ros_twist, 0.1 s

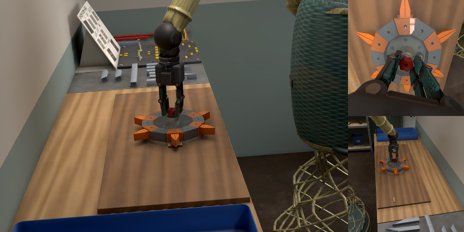R 587 121 102, 1 1 -100, -98 20 0, 31. Camera 441 1735 704, 8 -93 -36, -100 -6 -6

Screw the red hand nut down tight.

twist: {linear: {x: 0.000, y: 0.003, z: 0.000}, angular: {x: 0.00, y: 0.00, z: 0.00}}
gripper: {position: 0.043}
